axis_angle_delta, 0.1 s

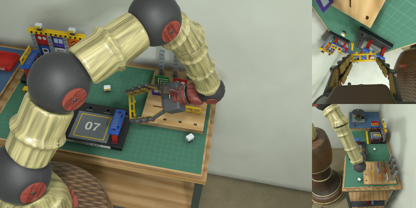R 486 -143 147, 4 87 -49, -87 -21 -44, 83. Base. Camera -284 -338 1094, 64 10 -76, 16 -99 1

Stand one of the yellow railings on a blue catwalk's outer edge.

position: -0.8 0.8 0.0; rotation: 0.72 0.63 -0.30 10.0; gripper: 7.2
base: 0.0 0.0 0.0
